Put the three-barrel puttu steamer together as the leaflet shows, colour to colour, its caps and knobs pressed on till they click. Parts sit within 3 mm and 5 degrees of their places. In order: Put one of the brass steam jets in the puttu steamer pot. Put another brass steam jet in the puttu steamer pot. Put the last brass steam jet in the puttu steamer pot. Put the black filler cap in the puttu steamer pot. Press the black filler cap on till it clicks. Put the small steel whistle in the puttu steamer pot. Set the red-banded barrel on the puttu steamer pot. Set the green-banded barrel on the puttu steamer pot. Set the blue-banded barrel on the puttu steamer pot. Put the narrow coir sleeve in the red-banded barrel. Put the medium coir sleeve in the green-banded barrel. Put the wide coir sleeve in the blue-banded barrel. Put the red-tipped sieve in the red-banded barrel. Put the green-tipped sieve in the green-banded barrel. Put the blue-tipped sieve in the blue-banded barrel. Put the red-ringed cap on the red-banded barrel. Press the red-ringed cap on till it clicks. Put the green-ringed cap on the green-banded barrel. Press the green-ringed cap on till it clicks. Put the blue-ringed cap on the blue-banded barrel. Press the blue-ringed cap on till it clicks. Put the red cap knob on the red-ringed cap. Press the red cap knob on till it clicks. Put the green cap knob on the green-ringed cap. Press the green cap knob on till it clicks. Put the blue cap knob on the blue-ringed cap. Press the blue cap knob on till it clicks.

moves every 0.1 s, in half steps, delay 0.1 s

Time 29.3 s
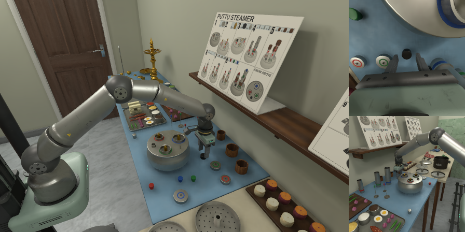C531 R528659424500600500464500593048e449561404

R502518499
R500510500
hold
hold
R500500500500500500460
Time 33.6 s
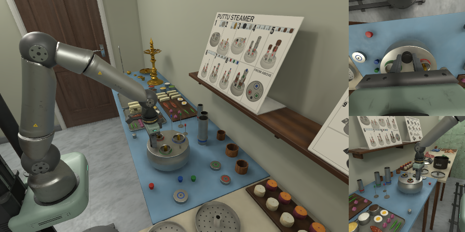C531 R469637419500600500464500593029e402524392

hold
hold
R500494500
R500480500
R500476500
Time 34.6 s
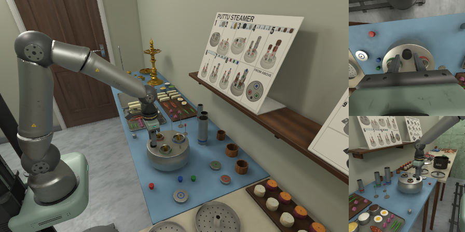C531 R469633419500600500464500593038e400523391

hold
R500500500
hold
R500502500
R500510500
R500518500
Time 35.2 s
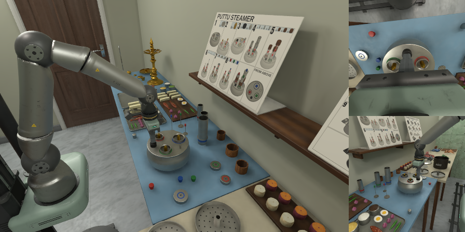C531 R469633419500600500464500593000e400523391

R500520500
R500522500
R500528500
R500532500
R500532500
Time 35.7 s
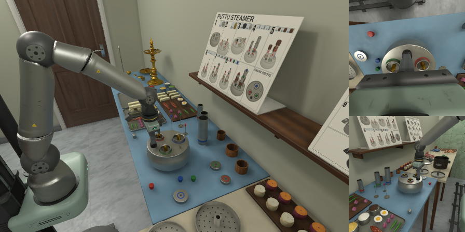C531 R469635419500600500464500593000e401523392

hold
hold
R500514500
R498496504
R488482519
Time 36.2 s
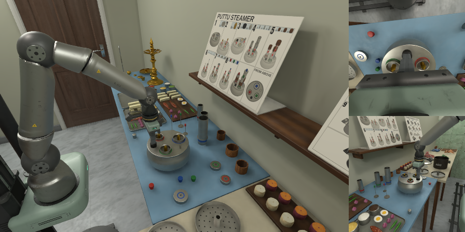C531 R469635419500600500464500593000e401523392

R475474537
R459490558
R448512574500500500540
R444524580
R446530579
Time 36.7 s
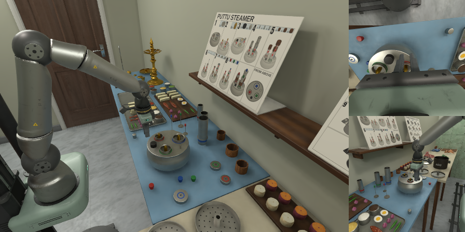C531 R459633434500600500464500593031e397523393

R446534579
R446534579
R446536579
R447540576
R449544573
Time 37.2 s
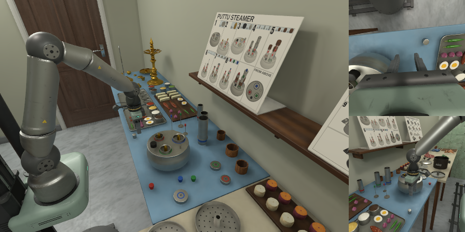C531 R444643456500600499464500593040e399525403

R454544565e503520554
R469540546
R481532527
R493518511
R498506504
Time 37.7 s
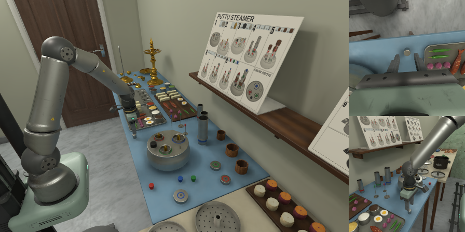C531 R435653469500600499464500593040e400530416

R500502500
hold
hold
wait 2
R502508499
R501516497
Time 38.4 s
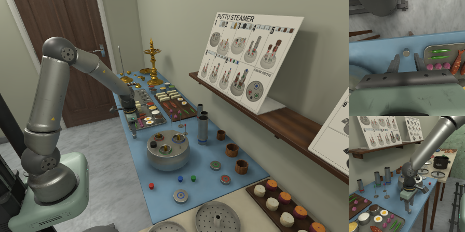C531 R435654470500600500464500593040e401531416

R501528497
R499534498
R500528500
R500520500
R500510500
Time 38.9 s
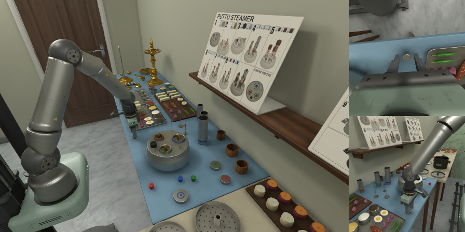C531 R435661469500600500464500593040e403533420

R500504500
hold
R500500500502500499460
hold
hold
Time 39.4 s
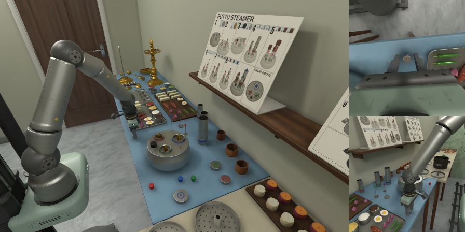C531 R435662469500600500464500593029e404534421

hold
R502488499
R505470497
R519448485
R540434470
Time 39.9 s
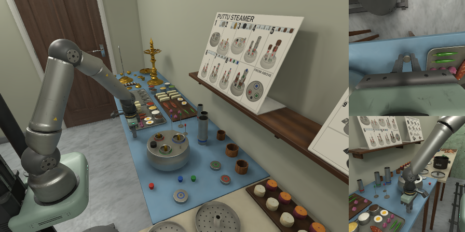C531 R436659469500600501464500593021e403532419

R559430457
R567434452
R570440449
R573444447
R573446447
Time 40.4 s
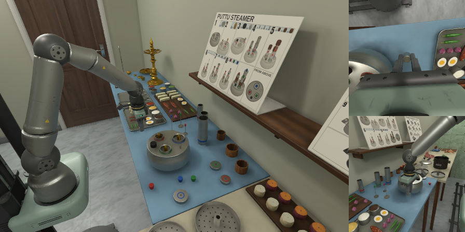C531 R451641457500600501464499593021e401527406

R573448447
R574450444
R575452441
R576456440
R576462440
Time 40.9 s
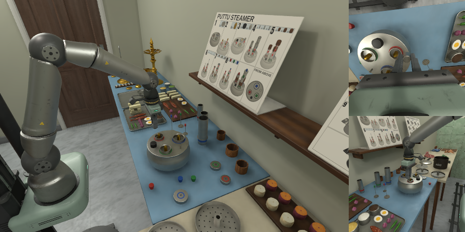C531 R472626441500600501464499593021e404525398

R576470436
R576480431
R572500429
R563524429
R548538443
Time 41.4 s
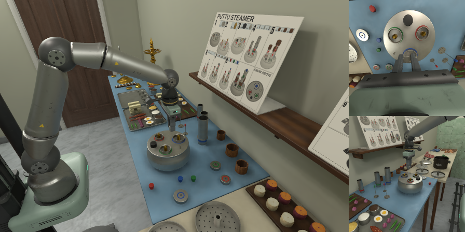C531 R493620422500600501464499593021e413528395

R529540465
R513528486
R502514496
hold
hold
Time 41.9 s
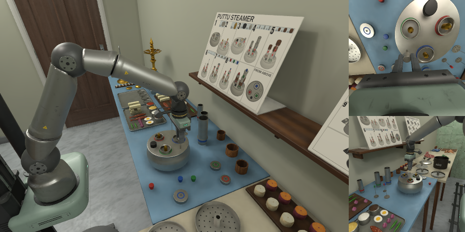C531 R500628414500600501464499593021e420532394

hold
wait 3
R500508500
R498518501498500501500
R498520501
R500518500
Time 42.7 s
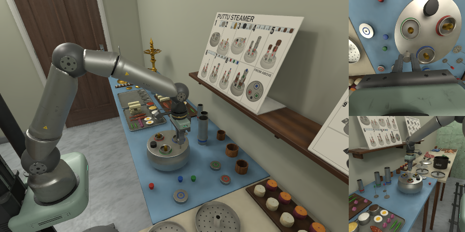C531 R500630414500600500464500593021e420532395

R499516498
R500516500
R500516500
R500514500
R500508500
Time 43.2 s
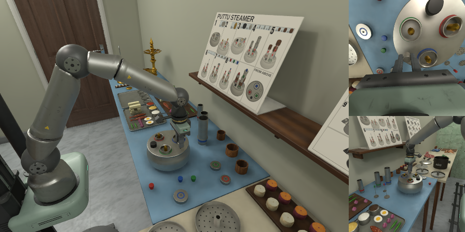C531 R500635414500600500464500593021e422533395

hold
hold
R500502500500502500510
R500502500500502500509
R500502500500500500500
hold
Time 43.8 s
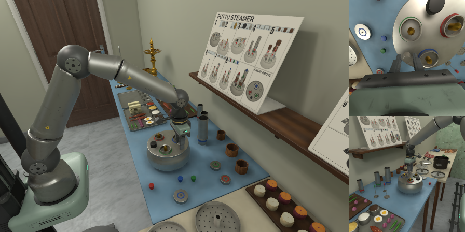C531 R500636414500600500465500594030e423534395

R500488500
R500470500
R503458517
R513458548
R520470576
